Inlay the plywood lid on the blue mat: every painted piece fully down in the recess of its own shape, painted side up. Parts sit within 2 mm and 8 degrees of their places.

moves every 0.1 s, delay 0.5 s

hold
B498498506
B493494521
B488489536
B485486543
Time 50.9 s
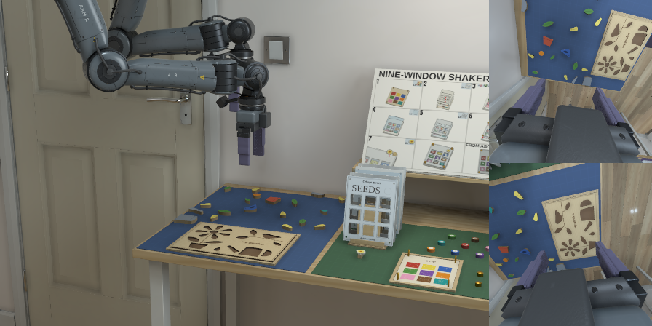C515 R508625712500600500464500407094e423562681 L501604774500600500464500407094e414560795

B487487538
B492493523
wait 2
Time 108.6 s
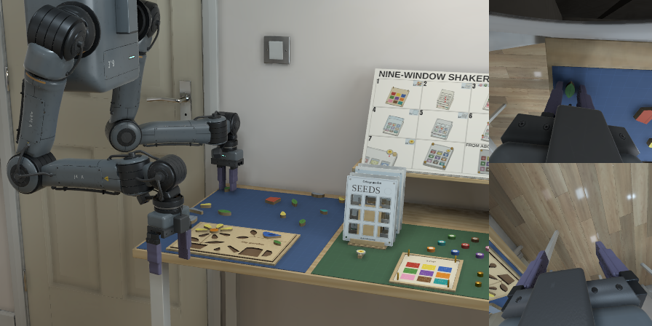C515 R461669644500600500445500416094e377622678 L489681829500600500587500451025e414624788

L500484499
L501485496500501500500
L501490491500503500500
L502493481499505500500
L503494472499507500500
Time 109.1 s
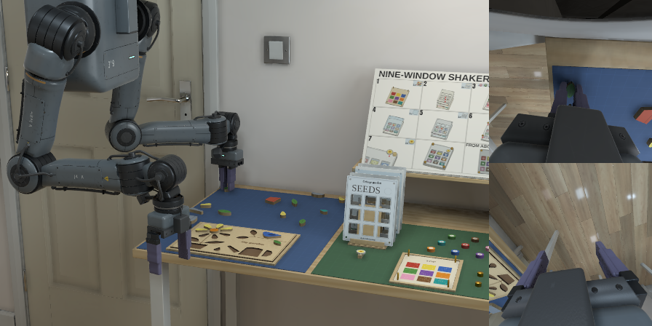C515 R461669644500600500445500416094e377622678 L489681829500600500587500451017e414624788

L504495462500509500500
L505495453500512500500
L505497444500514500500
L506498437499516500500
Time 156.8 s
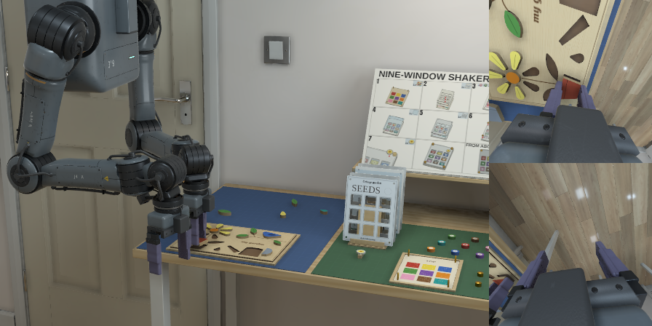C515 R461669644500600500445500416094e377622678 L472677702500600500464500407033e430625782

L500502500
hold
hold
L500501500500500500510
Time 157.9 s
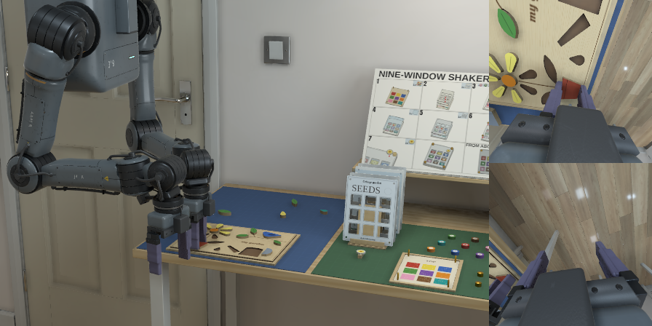C515 R461669644500600500445500416094e377622678 L472680702500600500464500407038e430625782

L501485503
L502489509
L505493521500501500497
L508495536e482500516
L511497549501502500500e475499521
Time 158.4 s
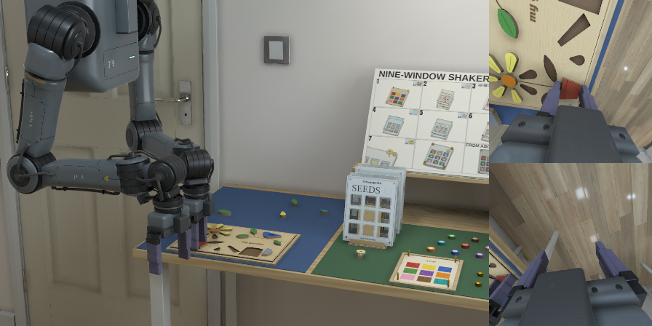C515 R461669644500600500445500416094e377622678 L473679702500600500464500407039e430625782

L513499557501503500500e472497524
L515500562500503500500e470495522
L515500564500503500500
L514500564501503500500
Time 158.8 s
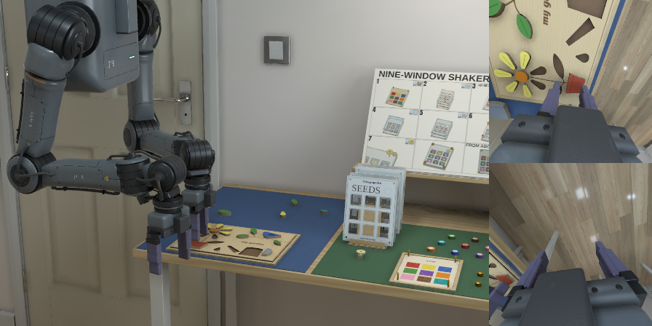C515 R461669644500600500445500416094e377622678 L474674708500600499463500407039e425626786

L515500563501502500500
L515501558501502500500
L513502552500502500500
L510502540500502500500
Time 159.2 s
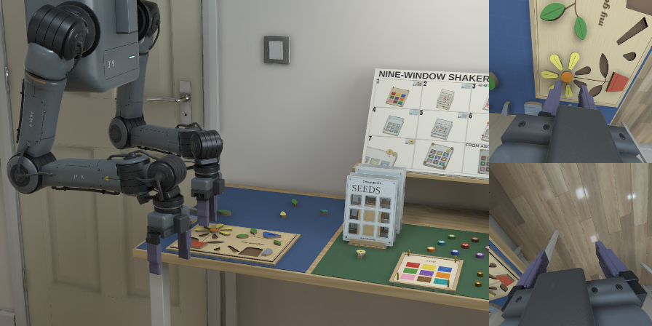C515 R461669644500600500445500416094e377622678 L479673730500600499460499409036e415624793

L506502525
L504503513501501499500
L502505505
L500504501
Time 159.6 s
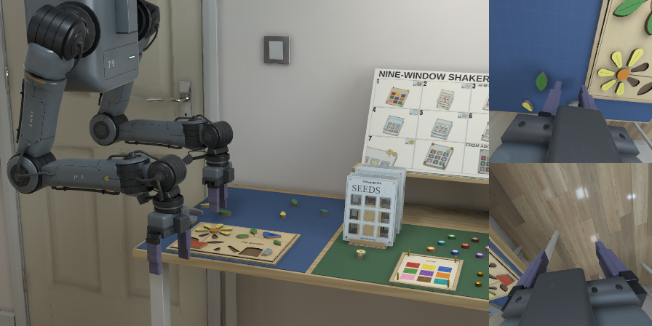C515 R461669644500600500445500416094e377622678 L485674761500600500456500410036e400621790

L500502499
hold
hold
hold
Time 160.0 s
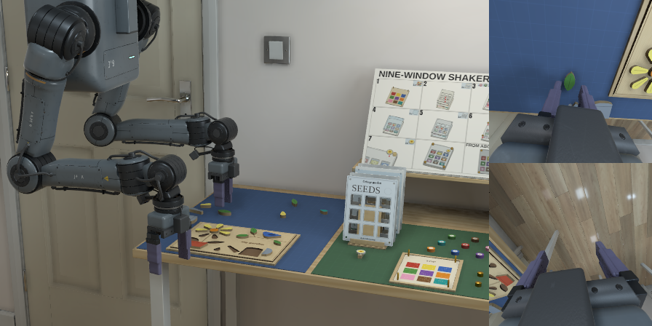C515 R461669644500600500445500416094e377622678 L488675771500600500454500411036e400621788

L500505500500501500500
L500511500500502500500
L500512500
L500510500
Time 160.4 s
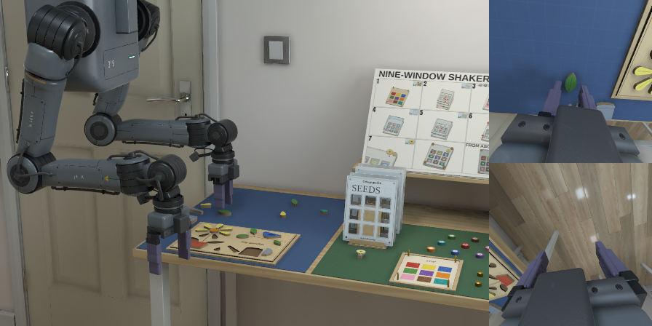C515 R461669644500600500445500416094e377622678 L488676771500600500454500411036e400621788

L500506500
L500503500500500500464
hold
hold
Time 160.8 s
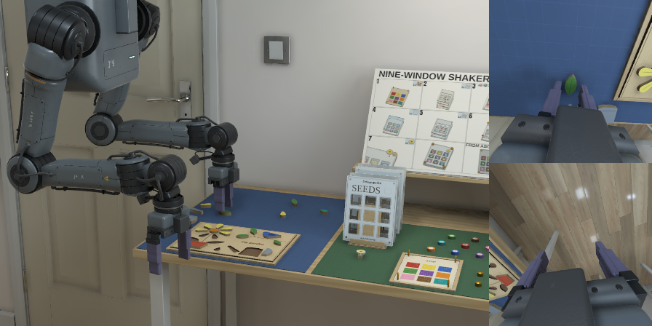C515 R461669644500600500445500416094e377622678 L488679771500600500452500412036e400621789

hold
hold
hold
hold
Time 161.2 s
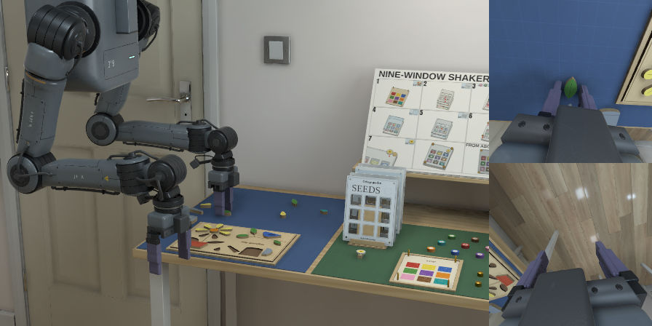C515 R461669644500600500445500416094e377622678 L488681771500600500452500412036e400621791

hold
L500499500
L500491500
L500483499
L497483492500501500500
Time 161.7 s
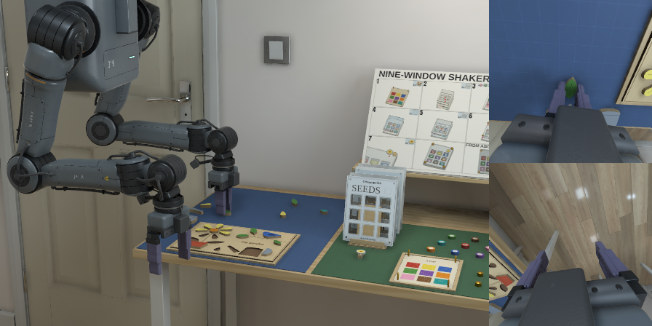C515 R461669644500600500445500416094e377622678 L488681771500600500452500412022e400621791

L494487483500503500500
L489490470500506500500
L485492456500509501500
L481496446500511501500
L480499441499512500500
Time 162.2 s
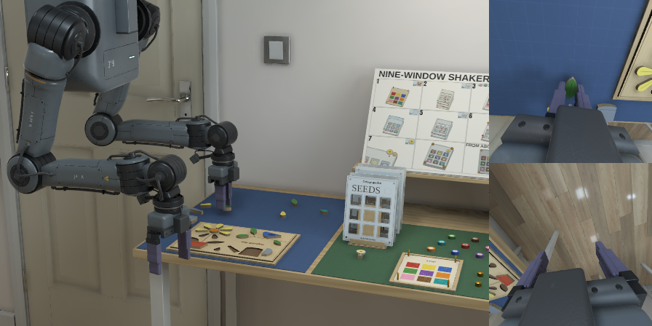C515 R461669644500600500445500416094e377622678 L488676770500600500452500412022e400621789

L479500439499512500500e522507498
L479501439499512501500
L480503442499512501500
L482505449500510500500
